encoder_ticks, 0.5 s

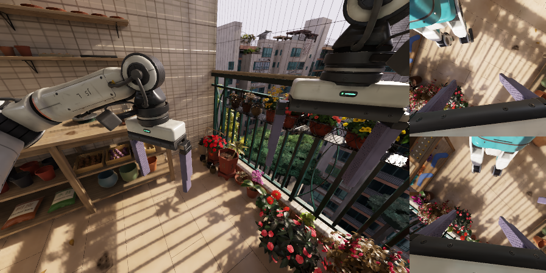R joints 130 18 -102 82 -53 97 -118, 435 -65 1189, 0 0 -100, 0 100 0, 128. L joints 109 59 -81 118 -68 107 -116, 359 249 1103, 0 0 -100, 0 100 0, 128. Torso joints 381. Base. Head 24 28. Camera 153 38 1378, 80 36 -47, 41 -91 0
3530,2254,889,2977,1449,3155,704,128,3290,2715,1126,3393,1272,3266,727,128,381,0,0,2048,2321,2370

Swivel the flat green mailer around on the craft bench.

3530,2254,888,2976,1449,3156,704,128,3289,2713,1126,3392,1271,3265,727,128,381,83,-11,1872,2321,2370
